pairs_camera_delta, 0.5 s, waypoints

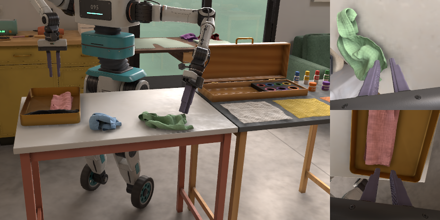R -532 -174 1833, -3 94 35, -98 5 -21, 25. L 83 1 1670, -29 96 -6, 48 20 86, 24. Base. Camera 618, 3 -94 -35

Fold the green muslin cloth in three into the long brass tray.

R: position x=-1 y=+1 z=+1 | L: position x=-5 y=+20 z=-1 rotation rx=-0.1 ry=+0.0 rz=-0.1 | base forward=+0 left=+0 turn_left=+0.0
